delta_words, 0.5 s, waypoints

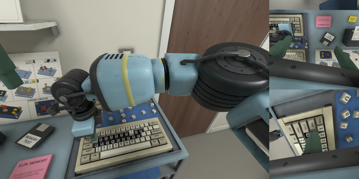R -143 348 212, 0 100 0, -23 0 97, 0. L -262 88 153, 0 100 0, -100 0 0, 110. Camera 402, 0 57 82, 100 0 0

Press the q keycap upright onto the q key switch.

R right 1 down 18 tipaway 0 L right 0
